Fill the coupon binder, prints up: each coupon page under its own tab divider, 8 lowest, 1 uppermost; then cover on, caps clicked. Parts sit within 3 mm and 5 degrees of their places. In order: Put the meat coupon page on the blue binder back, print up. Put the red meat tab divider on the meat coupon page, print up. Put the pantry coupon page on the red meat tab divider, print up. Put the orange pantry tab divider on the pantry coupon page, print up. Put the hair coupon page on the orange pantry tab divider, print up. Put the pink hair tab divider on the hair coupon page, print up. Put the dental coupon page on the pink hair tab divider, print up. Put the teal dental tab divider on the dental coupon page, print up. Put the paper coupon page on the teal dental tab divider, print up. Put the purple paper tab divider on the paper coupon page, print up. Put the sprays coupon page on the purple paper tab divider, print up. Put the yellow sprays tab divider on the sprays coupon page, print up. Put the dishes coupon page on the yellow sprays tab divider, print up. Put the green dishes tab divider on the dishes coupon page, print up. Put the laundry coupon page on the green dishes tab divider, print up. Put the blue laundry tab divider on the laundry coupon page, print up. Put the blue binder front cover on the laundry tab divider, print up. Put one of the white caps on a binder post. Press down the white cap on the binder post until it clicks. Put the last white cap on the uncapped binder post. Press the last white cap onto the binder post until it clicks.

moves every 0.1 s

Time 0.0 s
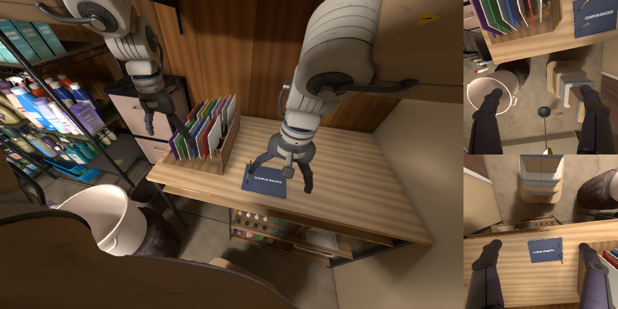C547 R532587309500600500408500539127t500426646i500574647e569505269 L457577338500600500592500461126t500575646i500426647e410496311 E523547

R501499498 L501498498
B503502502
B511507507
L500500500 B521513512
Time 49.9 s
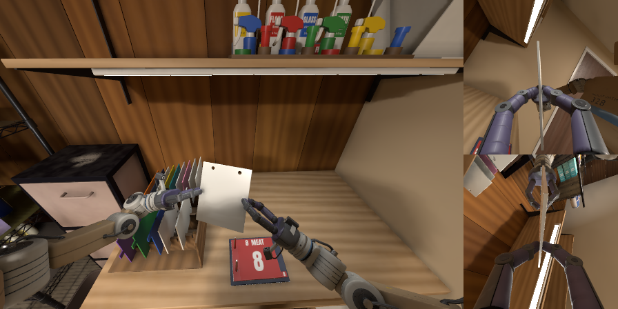C532 R512585324422461549473450418000t500493645i500506646e615597263 L478585335593463491472449419006t500512645i500489646e400585283 E498532

L498499498
L490502499
R500499499501500499500 L480506501500499501500
R502501498504502495500 L468511506499495506500
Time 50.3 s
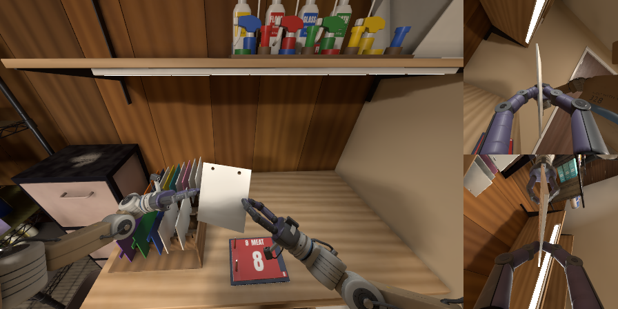C532 R512585324422462549472451417000t500493645i500506646e615597263 L472588336593465492474448418006t500512645i500489646e400586281 E498532

R504505497508504490500e507492503 L460514512497491511500t500501500i500498500
R506509495514507482500e512488503 L456513518494485518500t500502500
R507512494519510477500e514487500 L459512522493480523500t500502501
R509514493521511474500 L459513524492478525500t500502501i500498501
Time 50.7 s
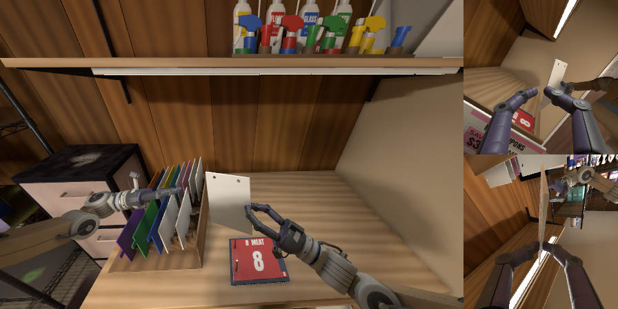C532 R515590322419473552452481414000t500493645i500506646e620592263 L454595345598493518510439421009t500513645i500487646e384573277 E498532

R510514493521511473500 L460513525492478525500
R509517493521511473500 L461513525492478526500i500499500
R509520493522511472500 L460513526492477527500
R509523492522511473500 L461514525491477526500
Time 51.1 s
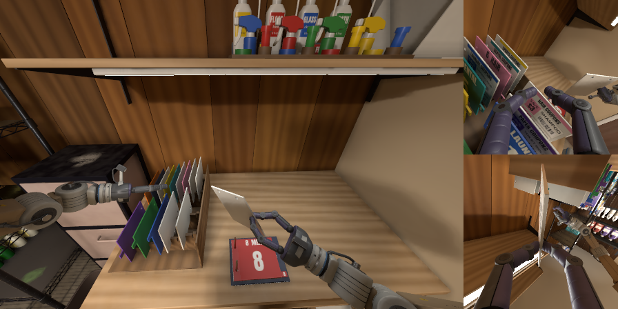C532 R519599320420489559441530425000t500493645i500506646e624589260 L436602358582531547556443440011t500514646i500486646e374553273 E498532

R508526491522511473500 L461513525491477526500
R507530490521512473500 L463513526492477527500
R507534490521512473500 L464513526492478527500
R507538489522511472500 L464513527491478526500e518485520
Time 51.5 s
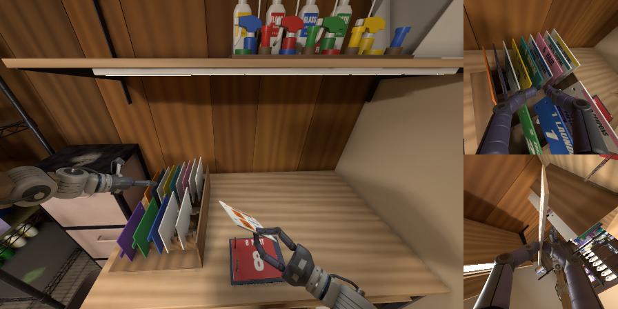C532 R522614317429500570451573451000t500493645i500506646e623594255 L419610370545563563589466470011t500514646i500486646e375540275 E498532

R506542488522511472500 L464514528491477526500e527489528
R506543488522512472500 L466516527492477526500e535496534
R505544489521512473500e472526484 L471518524493480523500e539505535
R505545489520511474500e468525484 L483520515495487515500
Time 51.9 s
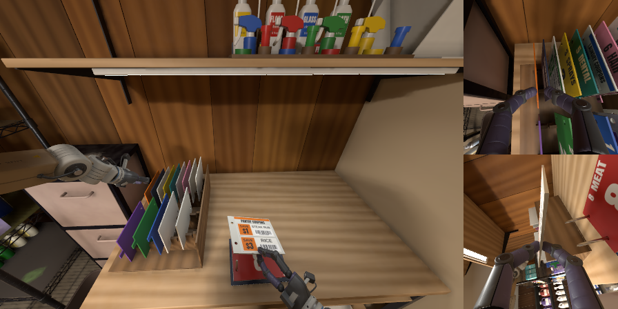C532 R524633312442502581481597484000t500493645i500506646e614604247 L403618381502578562600497501011t500514646i500486646e387539286 E498532

R504543490518510477500e467523484 L495519506498494506500
R502534492512507485500 L500512501500498502500
R501525495505503493500 L501505499
R501512499501501498500
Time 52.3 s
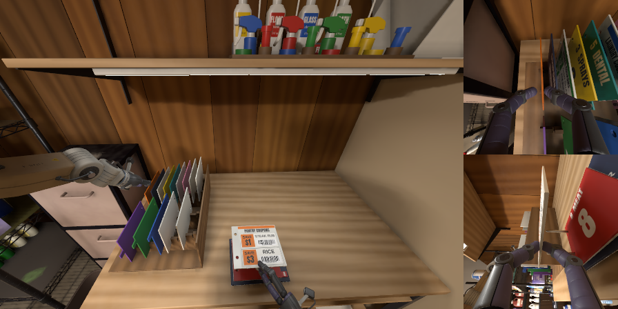C532 R526647310448500586500600500000t500493645i500506646e603612242 L402623381497579562600500504011t500514646i500486646e391542290 E498532

hold
hold
hold
hold
hold
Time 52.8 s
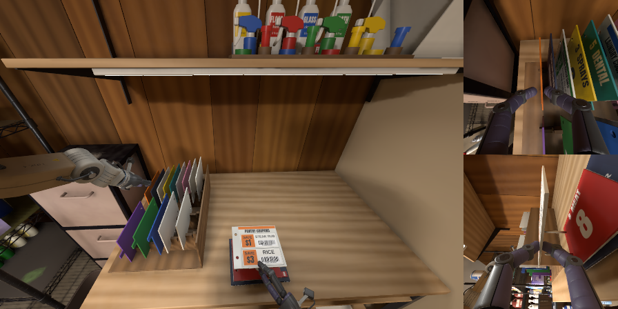C532 R526647310449500586500600500000t500493645i500506646e602612241 L402623382497579562600500504011t500514646i500486646e391542290 E498532

R500504498499500498500 L500507499500500496500
R499509498498499497500t500526484i500460470 L500515498501500493500
R499514498497499498500 L499518498501500494500
R500516499496500499500 L499515499500500496500
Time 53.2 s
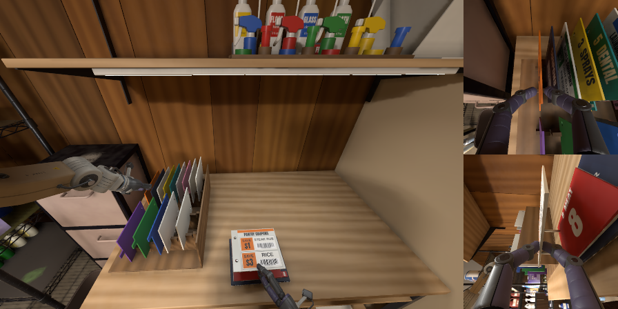C532 R525652310448504585503600496000t500493645i500506646e601612241 L402630381503579562600492504011t500514646i500486646e390546289 E498532

R501517499495500499500 L499510499
R501516499494500500500 L498504498
R501512499492500500500 L498503498
R501507500490500499500 L499503498
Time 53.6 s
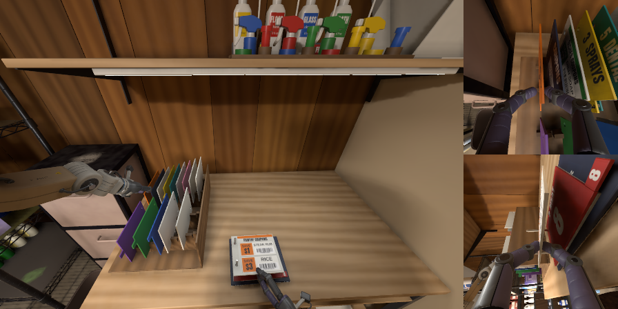C532 R526659310448514585503599486000t500493645i500506646e600613241 L401633381504579562600491504011t500514646i500486646e391549290 E498532

hold
R500499500498500500500 L501499499
R500499499
hold
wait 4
